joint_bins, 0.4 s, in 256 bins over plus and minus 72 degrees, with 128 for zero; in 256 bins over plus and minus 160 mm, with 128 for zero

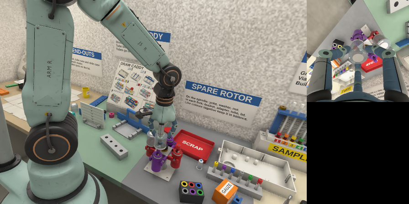R joints 39 -1 131 6 44 -63, 263 -207 1068, 5 -1 -100, 94 34 4, 41, tips 0 -28 146, 25 14 146, -24 14 146. Torso joints 311. Base. Camera -231 -401 1474, 81 39 -44, 47 -88 8

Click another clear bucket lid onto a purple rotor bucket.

127 133 133 129 118 128 47 128 128 128 128 128 128 128 128 128 128 128 128 128
